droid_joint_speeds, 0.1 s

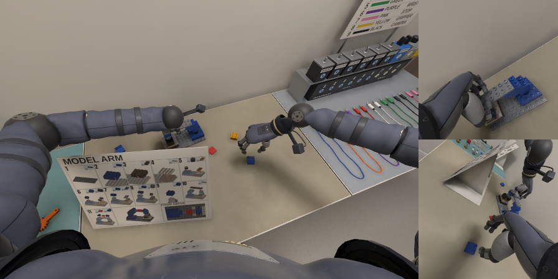R joints 64 52 -90 99 102 -46 -56, 451 -156 105, 1 0 -100, 2 100 0, 42, tips 15 18 124, 24 75 126, 7 75 125, -10 40 66, -21 39 60. L joints 65 35 -94 100 28 -81 103, 551 153 102, 2 -1 -100, -90 -44 -2, 8, tips 18 -31 104, 18 -64 106, 6 -45 63, -10 -43 56, -22 -42 51. Torso joints 835. Base. Head 2 57. Camera 113 0 693, 54 2 -84, 3 -100 0

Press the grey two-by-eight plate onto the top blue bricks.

[0.00, 0.00, 0.00, 0.00, 0.00, 0.00, 0.00, 0.56, 0.000, 0.000, 0.000, 0.000, 0.000, 0.000, 0.000, 0.000, 0.000, 0.000, 0.000, 0.000, 0.000, 0.000, 0.000, 0.04, 0.02, 0.03, 0.07, 0.05, -0.07, -0.03, 1.00, 0.000, 0.000, 0.000, 0.000, 0.000, 0.000, 0.000, 0.000, 0.000, 0.000, 0.000, 0.000, 0.000, 0.000, 0.000, -0.001, 0.000, 0.000, 0.00, 0.00, 0.00]
